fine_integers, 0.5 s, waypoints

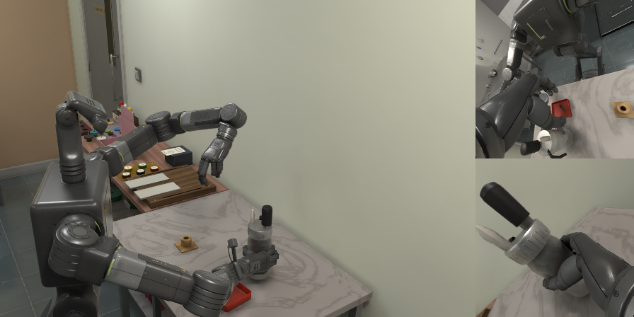R 551 133 113, 23 96 -17, 97 -23 0, 73, tips 13 3 124, 20 91 125, 4 92 125, -13 93 122, -28 93 108. L 395 221 350, 0 0 -100, 71 71 0, 56, tips 15 -11 124, 23 -82 126, 6 -83 125, -10 -40 66, -21 -39 60. Base. Camera 203 -1186 1021, 18 90 -39, 98 -19 2
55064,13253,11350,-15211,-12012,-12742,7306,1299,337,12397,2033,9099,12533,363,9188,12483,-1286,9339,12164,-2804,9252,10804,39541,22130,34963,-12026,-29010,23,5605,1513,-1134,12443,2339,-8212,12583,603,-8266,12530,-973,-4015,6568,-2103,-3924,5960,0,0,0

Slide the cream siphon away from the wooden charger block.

61767,6251,11542,-15240,-12026,-12756,5818,1779,3631,12095,2059,7752,12604,406,8186,12385,-1222,8878,12189,-2704,8852,10904,39514,22101,34969,-12025,-29015,18,5644,1581,-1151,12443,2336,-8231,12583,607,-8259,12534,-980,-4023,6532,-2155,-3933,5908,4,-2,0
